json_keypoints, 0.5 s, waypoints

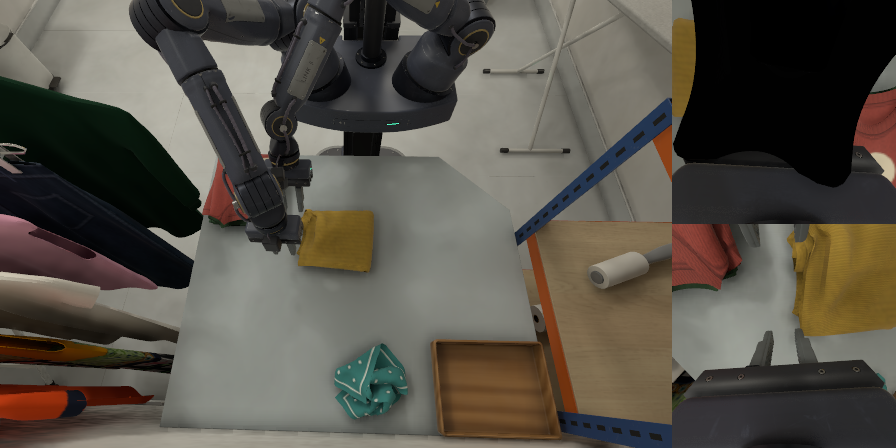R 543 -208 62, 9 6 -99, 6 100 7, 31. L 428 -199 61, 43 5 -90, -5 -100 -8, 31. Base. Camera 829 -65 817, -42 -3 -91, -3 100 -2
{"right": {"points": [532.3, -215.6, 181.3, 541.9, -233.4, 60.4, 544.7, -183.1, 63.8]}, "left": {"points": [376.2, -204.4, 168.7, 426.4, -223.9, 58.5, 429.2, -173.3, 62.5]}, "base": [0.0, 0.0, 0.000]}

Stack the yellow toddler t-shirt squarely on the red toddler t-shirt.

{"right": {"points": [532.8, -205.6, 193.5, 542.4, -223.3, 72.5, 545.2, -173.0, 75.9]}, "left": {"points": [377.3, -195.2, 181.4, 426.7, -215.3, 70.9, 429.5, -164.7, 74.7]}, "base": [0.0, 0.1, 0.000]}
